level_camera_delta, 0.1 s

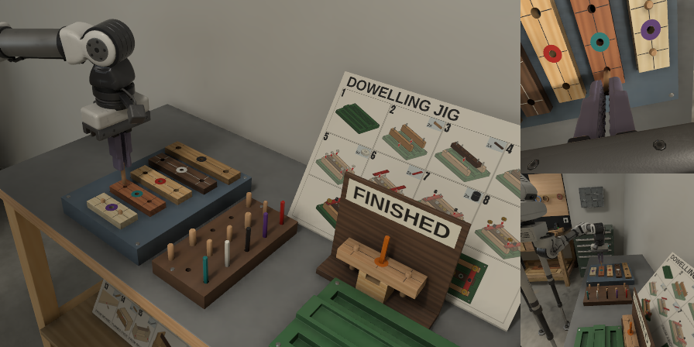R -231 492 789, 0 100 0, -63 0 -78, 6. Base. Camera 571, 3 54 84, 100 -5 0

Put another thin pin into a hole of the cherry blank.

R501503499500500500494 B500500500
